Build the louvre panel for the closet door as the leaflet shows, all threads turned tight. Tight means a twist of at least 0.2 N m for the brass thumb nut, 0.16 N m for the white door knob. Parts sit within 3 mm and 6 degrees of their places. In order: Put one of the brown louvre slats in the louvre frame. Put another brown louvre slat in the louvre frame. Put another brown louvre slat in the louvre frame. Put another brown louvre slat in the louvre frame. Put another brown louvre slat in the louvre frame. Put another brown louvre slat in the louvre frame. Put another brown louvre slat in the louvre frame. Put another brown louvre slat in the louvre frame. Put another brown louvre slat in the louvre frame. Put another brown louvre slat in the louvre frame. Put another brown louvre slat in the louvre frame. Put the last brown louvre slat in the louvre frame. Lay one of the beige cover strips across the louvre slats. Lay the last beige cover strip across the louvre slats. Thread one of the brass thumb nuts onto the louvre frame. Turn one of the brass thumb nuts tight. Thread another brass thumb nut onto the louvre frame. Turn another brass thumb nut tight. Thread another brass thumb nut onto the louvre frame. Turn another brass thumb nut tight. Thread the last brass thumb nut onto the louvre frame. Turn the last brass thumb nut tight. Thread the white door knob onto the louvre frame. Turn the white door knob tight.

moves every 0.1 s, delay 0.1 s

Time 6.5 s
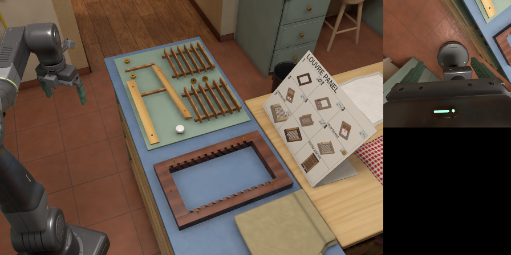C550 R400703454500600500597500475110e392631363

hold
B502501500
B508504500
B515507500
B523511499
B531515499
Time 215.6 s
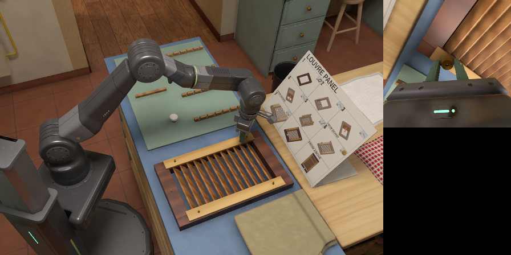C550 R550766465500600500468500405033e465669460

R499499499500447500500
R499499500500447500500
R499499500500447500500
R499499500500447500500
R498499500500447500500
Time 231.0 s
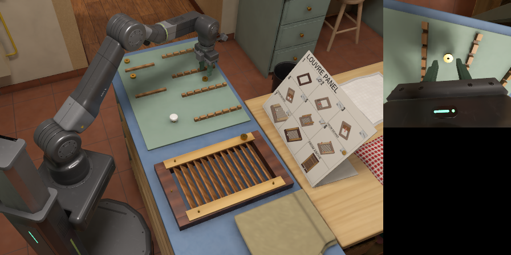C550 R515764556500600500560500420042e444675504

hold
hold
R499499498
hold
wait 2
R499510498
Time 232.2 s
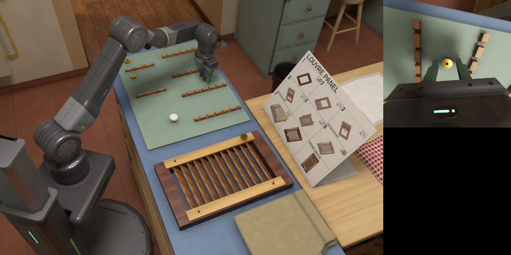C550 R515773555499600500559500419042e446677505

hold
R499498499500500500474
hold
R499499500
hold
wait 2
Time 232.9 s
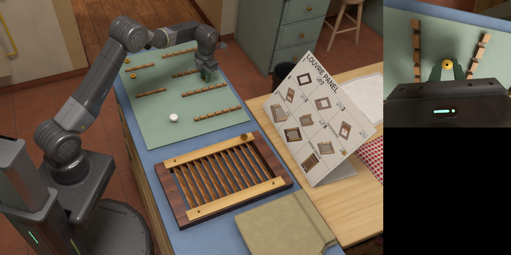C550 R515774555500600500559500419025e446678505

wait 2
R499480499
R499460498
R500449494500498500500
R503452487500494500500
R510465472500488500500
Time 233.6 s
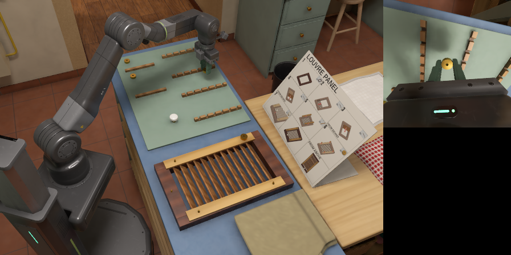C550 R515760554500600500560500420025e444672502

R516482458500482500500
R519494451500478501500
R519498450500477500500
R519500449500477500500
R518499449500477500500
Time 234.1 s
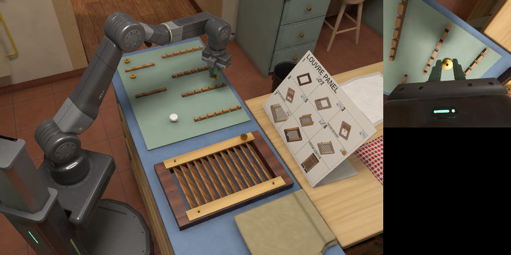C550 R525751530500600500586500448025e446665490

R519500449500477500500
R519499449500477499500
R519500449499477499500
R519500449499477499500
R519500449500477500500
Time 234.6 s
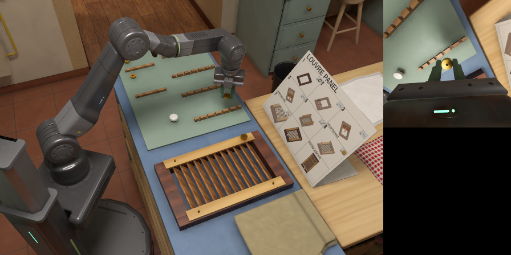C550 R534751505500600500599500485025e451662477

R519500449500477500500
R519500449500477500500
R519500449500477500500
R519499449500477499500
R519499449500476499500
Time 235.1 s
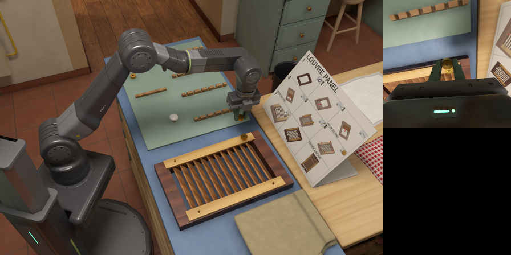C550 R547752475499600500595500532025e459663465

R519499450500476500500
R519501450499477500500
R519500449499477499500
R519500449500477499500
R519500449500477500500
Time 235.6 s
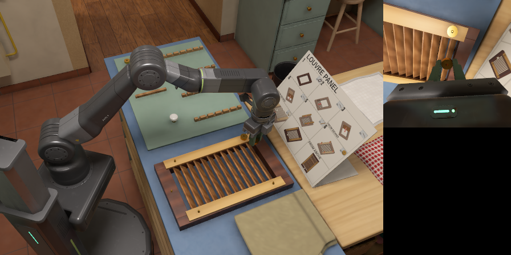C550 R558752447500600500572500569025e467669452

R519501450500477500500
R519500451500477500500
R518500453500478500500
R515500460500482499500
R510500471500487499500
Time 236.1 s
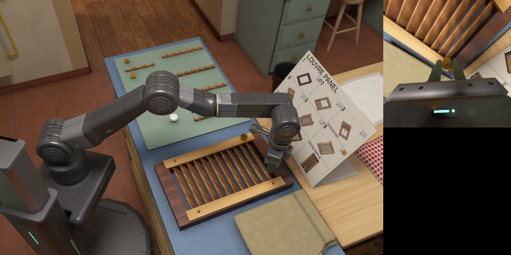C550 R567753423499600500540500591025e477681439

R504499485499493500500
hold
R499499501
hold
R499501501
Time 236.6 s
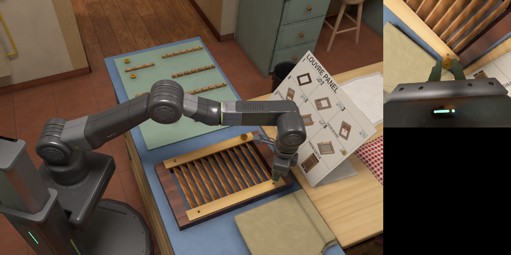C550 R570753414500600500529500596025e480686435

R499512501
R500522501501500499500
R500523501
R499517501
R498512501
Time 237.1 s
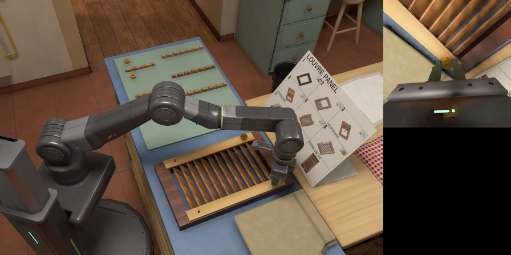C550 R571762415500600501529499596025e481688435

R499508500
hold
hold
hold
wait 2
R499499500500522500500
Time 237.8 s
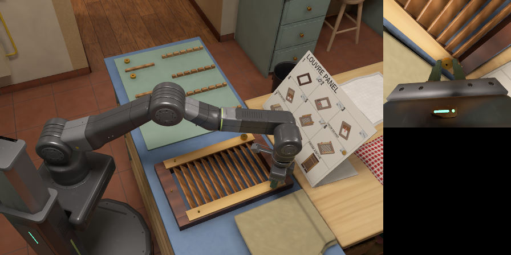C550 R570765415500600501529499596025e481689435

R499499500500545500500
R499499500500554500500
R499499500500555500500
R499499500500555500500
R499499500500554500500
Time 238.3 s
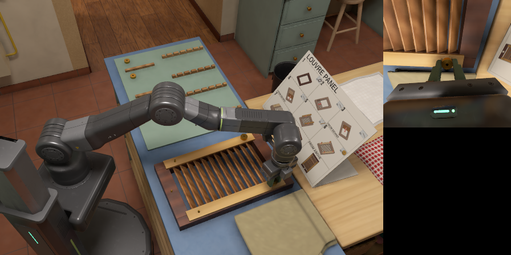C550 R570765415501600500591499542025e481688435

R500500500500554500500
R500500500500555500500
R500500500500555500500
R500500500500555500500
R500500500500555500500
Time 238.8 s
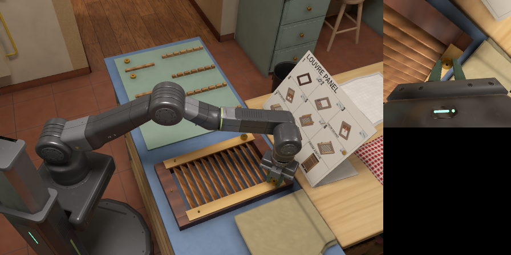C550 R570765415500600500588499453025e481689435

R500500500500554500500
R500500500500554500500
R500500500500554500500
R500500500500555500500
R500500500500555500500
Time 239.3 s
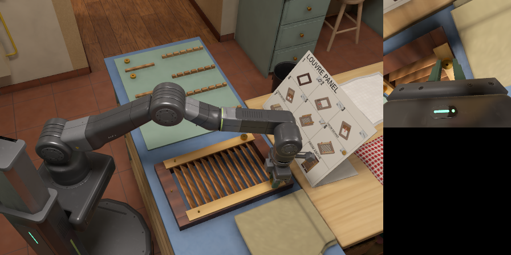C550 R570765415499600500496500400025e481689435

R500500500500555500500
R500500500500554499500
R500500500500554499500
R500500499500555500500
R500500499500555500500
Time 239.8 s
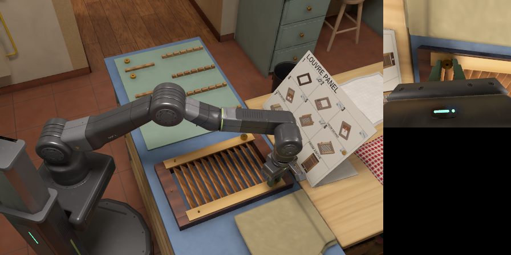C550 R570765415499600500413500452025e481689435

R500500499499555500500
R500500500499555500500
R500500500499554500500
R499500500500554500500
R499500500500555500500
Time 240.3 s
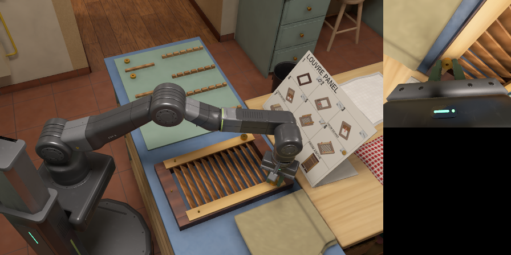C550 R570765415499600500409499541025e481690435

R499500499500555500500
R499500500500551500510
R499500500499535500508
R499500500500517500500
hold
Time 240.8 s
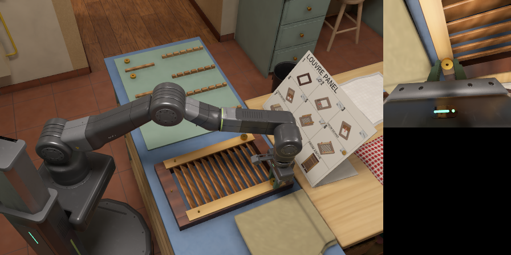C550 R571765415500600500478500598035e481689435

R499499500500501500500
hold
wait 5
R498499501
hold
hold
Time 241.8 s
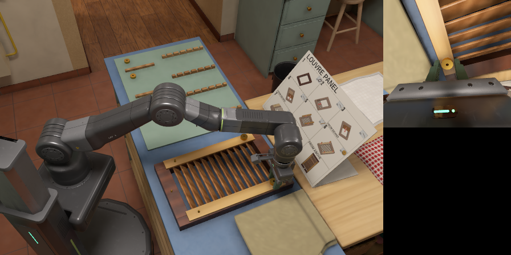C550 R570765415500600501480499598033e481689435

R499500501
hold
R499499501500496500500
R499499500500478500500
R499499500500458500500
R499500500500448500500
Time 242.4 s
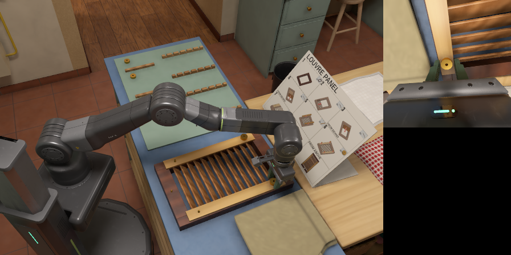C550 R570765415500600501459499591033e481689435

R499499500500446500500
R498499500500446500500
R498499500500447500500
R499499501500447500500
R499499501501446500500
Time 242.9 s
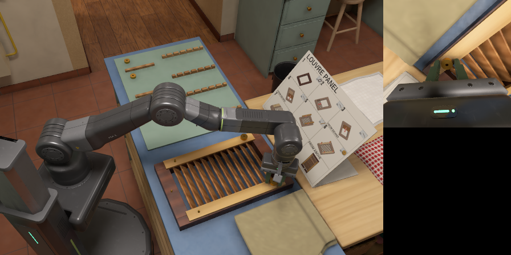C550 R570765415499600500403499524033e481689435

R499500500501446500500
R499500499500447500500
R499499500500447500500
R499499501500446500500
R499499501500446500500
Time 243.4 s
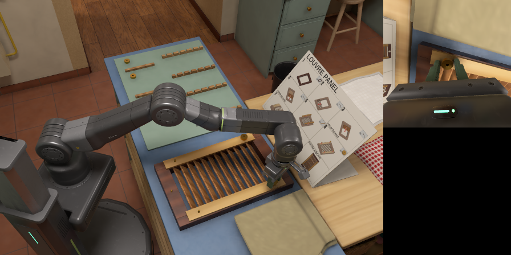C550 R570765415499600500428499431033e481690435

R499499500500446500500
R499499500500446500500
R498499500500447500500
R498499500500447500500
R499499500500446500500
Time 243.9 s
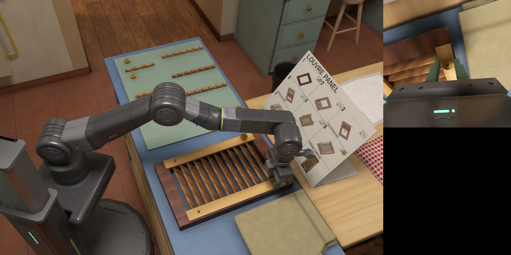C550 R570765415500600499530500405033e481689436

R499500500500446500500
R499500501500447500500
R499499501500447500500
R499499500500446500500
R499499500501446500500
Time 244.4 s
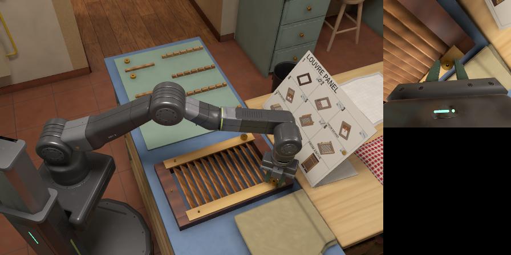C550 R570765415500600499597500475033e481689436

R499499500501447500500
R499499500500447499500
R499499500500449499467
R499499501500465500500
R499499501500484500500
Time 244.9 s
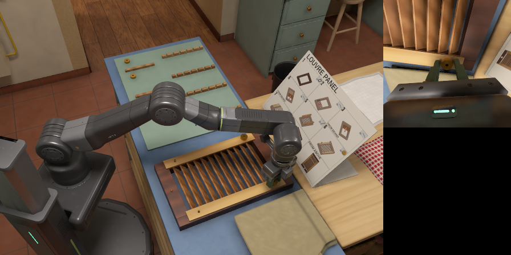C550 R570765415501600500581499559033e481688435

R499500501500495500500
R499499500
hold
hold
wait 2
R499499500500504500500
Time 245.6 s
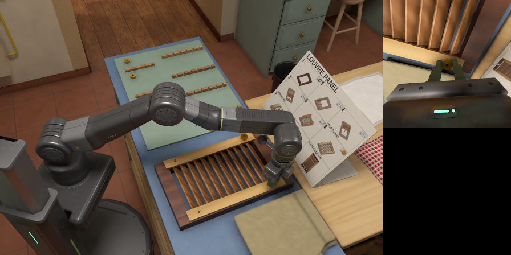C550 R570765415500600500571500570025e481689435

R499499500500522500500
R499499500500542500500
R499499500500552500500
R499499500500554500500
R499499500500554500500
